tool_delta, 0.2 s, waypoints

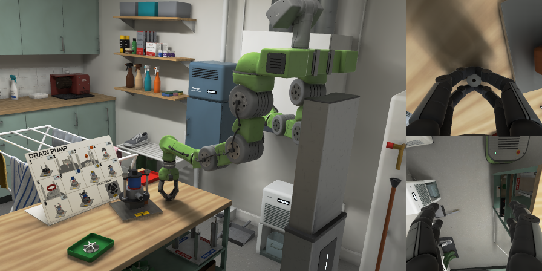R 291 549 1910, 0 100 0, -68 0 -73, 126, tips 18 -74 147, 18 74 147, -18 74 147, -18 -74 147. L -125 736 1583, 0 100 0, -99 0 -17, 0, tips 19 6 146, 18 -5 146, -18 -6 145, -18 6 145. Base. Camera 759, 1 26 96, 100 -5 0

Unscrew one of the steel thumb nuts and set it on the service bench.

R500500500 L500501507500499501500t500491496i500515492m500513493r500486494 B500500500
